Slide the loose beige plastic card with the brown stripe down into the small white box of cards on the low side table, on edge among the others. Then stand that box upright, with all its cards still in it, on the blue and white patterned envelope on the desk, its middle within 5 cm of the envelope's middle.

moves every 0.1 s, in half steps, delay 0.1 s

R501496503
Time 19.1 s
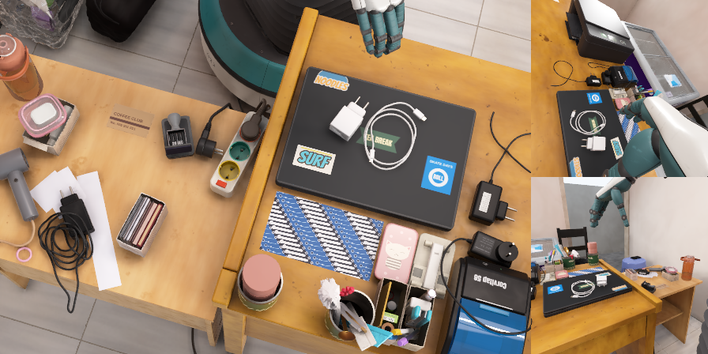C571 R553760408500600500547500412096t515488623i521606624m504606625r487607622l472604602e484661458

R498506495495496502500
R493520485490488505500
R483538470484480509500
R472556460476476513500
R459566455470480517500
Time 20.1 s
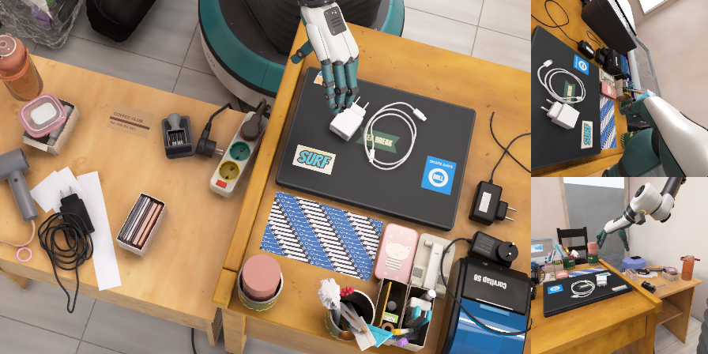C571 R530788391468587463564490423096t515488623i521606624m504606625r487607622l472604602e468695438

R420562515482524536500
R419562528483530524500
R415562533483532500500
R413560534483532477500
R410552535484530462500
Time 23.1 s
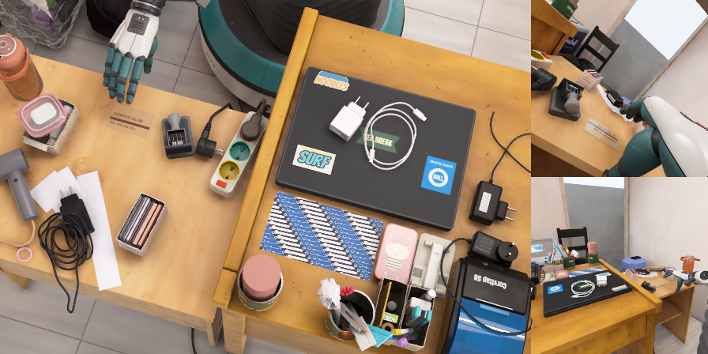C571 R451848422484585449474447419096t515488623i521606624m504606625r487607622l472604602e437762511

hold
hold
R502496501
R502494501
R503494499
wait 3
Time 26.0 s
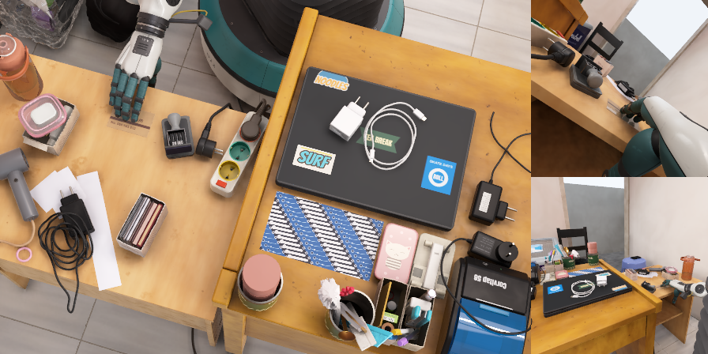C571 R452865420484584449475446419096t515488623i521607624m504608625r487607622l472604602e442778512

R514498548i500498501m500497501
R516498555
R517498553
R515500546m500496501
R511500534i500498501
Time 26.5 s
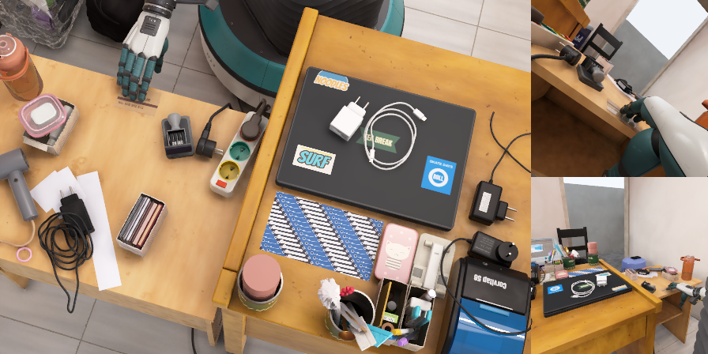C571 R455865433484584449475446419096t515488623i521606624m504608625r487607622l472604602e443777521

R508498524
R505498515
Rm500496500
Rm500496500
R500500500
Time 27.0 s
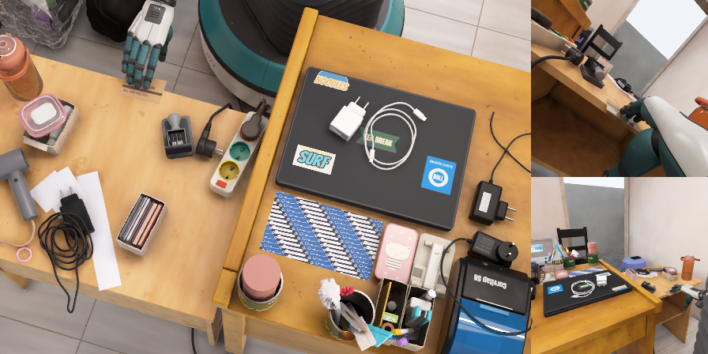C571 R457865437484584449475446419096t515488623i521606624m504607625r487607622l472604602e443776523

R500498500
R500492500m500496501
R502486501m500497500r500496500l500498501
R503486497497502501500t500505502i500498501r500493500l500495503
R502490494494506504500t500509502i500496501m500499500r500496500l500497502
R503494492492508505500t500511503i500495502m500497501
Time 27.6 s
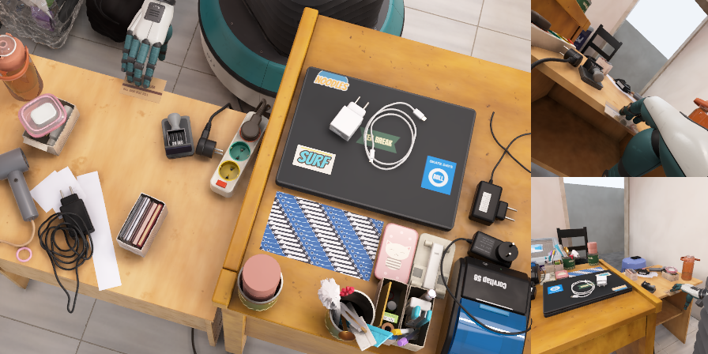C571 R457863437483584448475445420096t515490624i521603625m504603625r488601622l472601604e443776523

R502496494492508504500t500502501i500501500m500499500r500498500l500498501
R503498492492508504500t500503501i500499500m500498500
R502498494492506505500t500499499m500496500r500495500l500497502
R502498494492506505500i500500499m500495500
R502498494492508505500i500497499m500495500r500495500l501496502
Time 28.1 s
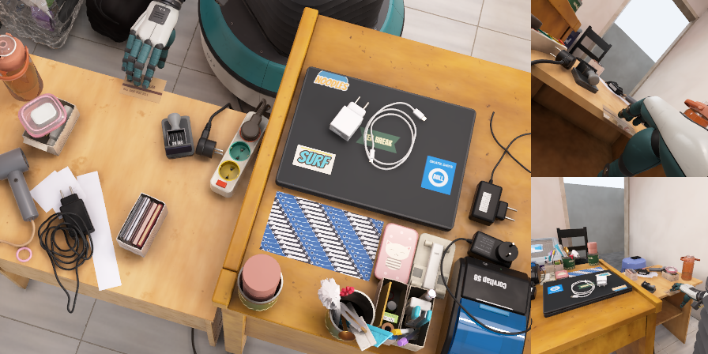C571 R456863435476579443472438427085t515498626i521596627m504599626r488597622l472597606e448782525

R503498492492508505500t500501499i500497498m500496500l500498501
R500498494492508504500t500503499i500495498m500495500r500495500l500497501
R500496494492506504500t500503500i500500499m500495500
R501496496492506505500t500505500i500496500m500495500r500495500l500497501
R502498494490508505500t500505500m500496500l500498501
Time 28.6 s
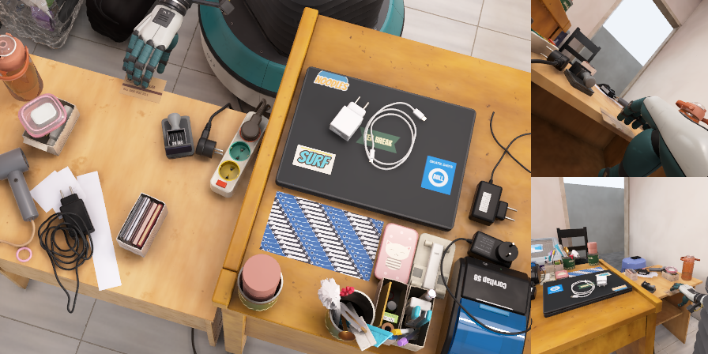C571 R456862433469573439470432434076t515500624i521592625m504591625r488591622l472592608e453788526

R502498494490508505500i500496500m500495500r500495500l500495501
R500496494492508504500t500504500i500496500m500496500l500496501
R500496494492508504500t500505500i500496500m500495500r500495500l500495500
R502496494492508505500t500505500i500496500m500496500
R501496496492506505500t500505500i500496500m500495500r500495500l500496500
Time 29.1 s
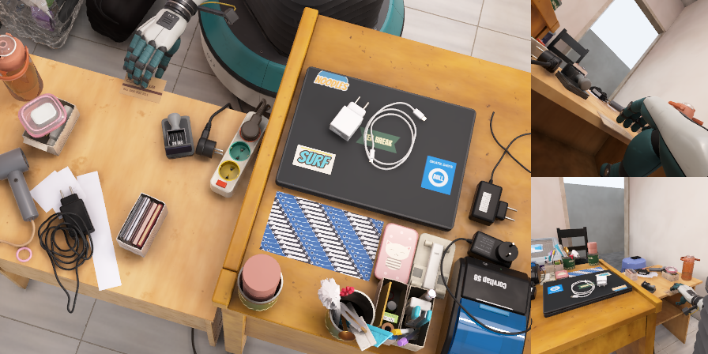C571 R456862431461566436468425442061t515508624i521584626m504584626r488584622l472585609e458793526

R500496496492506505500t500505500i500495500m500496500
R500496496492508504500t500504500i500495500m500495500r500495500l500495500
R502496494492508504500t500504500i500496500
R500496496492508505500t500504500i500495500m500495500r500495500l500496500
R500496496492508505500t500504500l500497500
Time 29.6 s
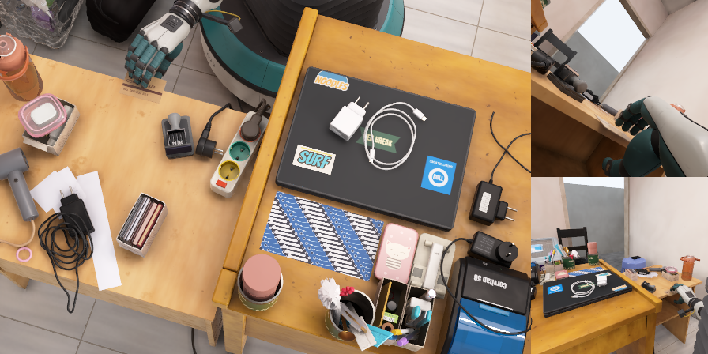C571 R455861430454559434468420450048t515514624i521578626m504577626r488577622l472579609e462798524

R500496496492506504500t500504500i500495500m500495500r500495500l500495500
R501494496492506504500t500504500
R501494496494506504500t500504500i500495500m500495500r500495500l500495500
R499494497497504503500t500505500
R499494497t500505500i500495500m500495500r500495500l500495500
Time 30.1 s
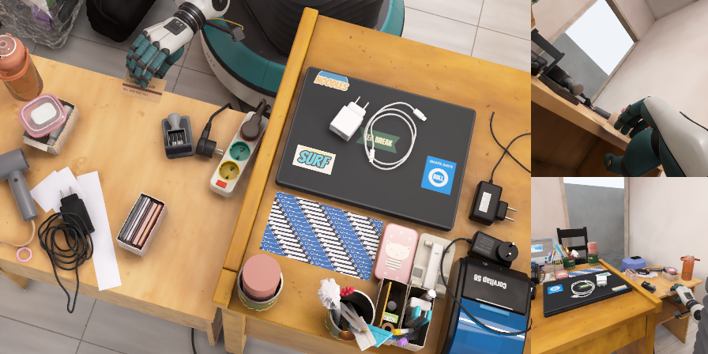C571 R455861429448553433468415458035t515520624i521570626m504570626r488570622l472572609e465801522

R498492499t500505500
R498492499t500505500i500495500m500495500r500495500l500495500
R499492497t499505500
R499492497t499502500i500499500m500499500
Rt500505499i500497499m500498499
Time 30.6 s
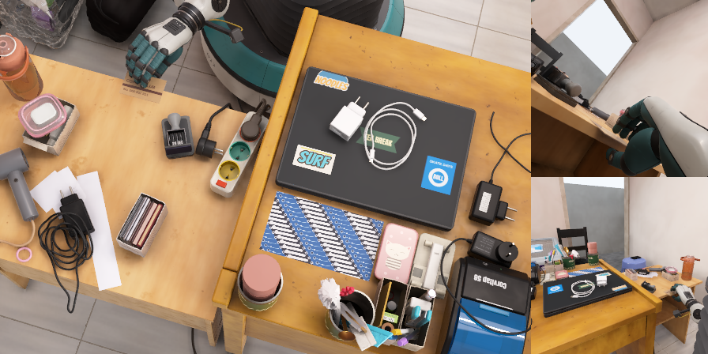C571 R454859428448553433468415458021t515528625i521564626m504564626r488564622l472566609e464800522

Rt500501500i500499500m500499500
Rt500504499i500497499m500498499r500494500l500494500
Rt500503500i500496500m500496500r500495500l500495500
Rt500504500m500495500r500495500l501494500
Ri501497501r500495500l501494500
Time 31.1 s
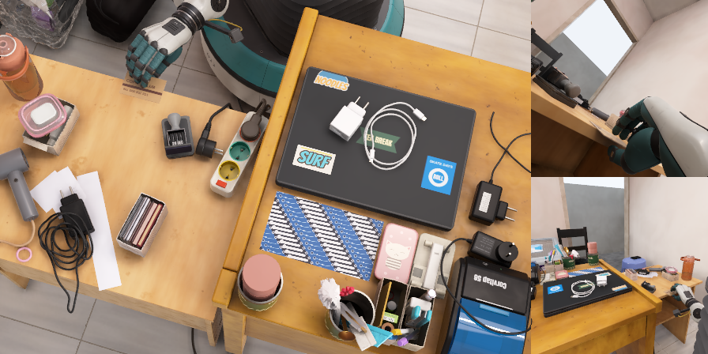C571 R454859428448553433468415458013t515532624i521560625m504560625r488559622l472561609e464800522

Rt500503500i501496500m500495500r500495500l500494500
Rt500504500i500495500m500495500r500495500l500495500
Rt500504500m500495500r500496500
Rt500502500i500500499m500500499r500499500
Rt500504499i500497499m500498499r500498499l500498500
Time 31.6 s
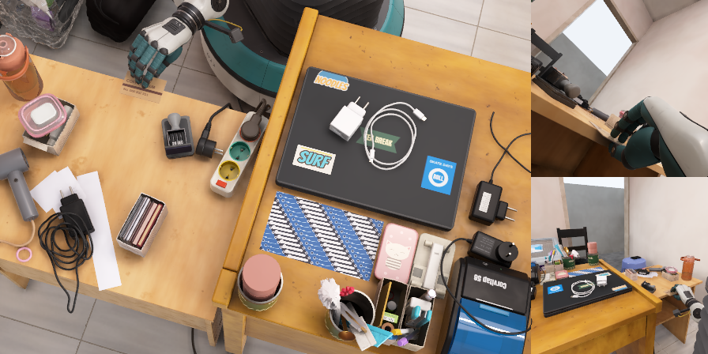C571 R454859428448553433468415458005t515536625i521556626m504556626r488553622l472553609e464800522

Rt501509497i500495498m500497498r500497499
Rt501512496i499492498m500495498
Rr501497498
Rm500494498r501496498
hold
Rr500497499
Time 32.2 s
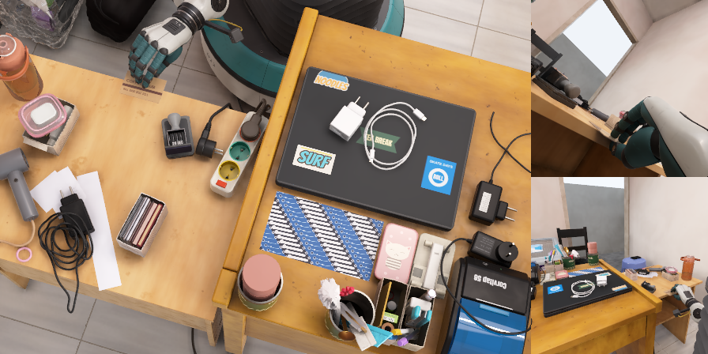C571 R454859428448552433468415458002t515538624i521555626m504556626r488553622l472552609e464800522

hold
R501490503
R501476503
R502456501
R498438495502500501500i500493497r501497499l500499500
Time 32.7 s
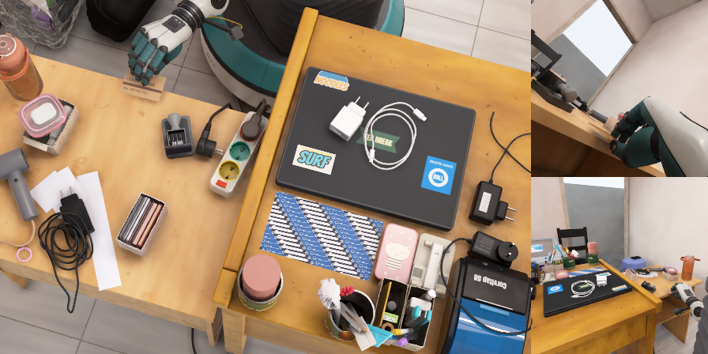C571 R454854428448553433468415458000t515540623i521554625m504553625r487551621l472552609e461797524

R490428471510498508500
R482426444520498514500
R482432427527496519500
R487440420531494520500
R497452422531492520500
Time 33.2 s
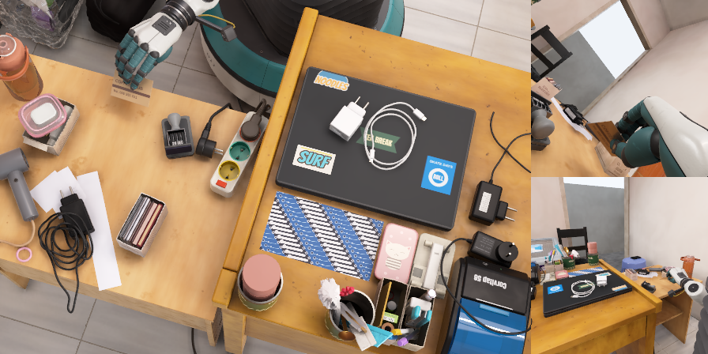C571 R450837414443558442480422441000t516541623i521554625m504553625r488551621l472551609e445784511

R507460424532490518500
R513464424532490518500
R519468424531488516500
R521472425531486514500
R521476425531484514500
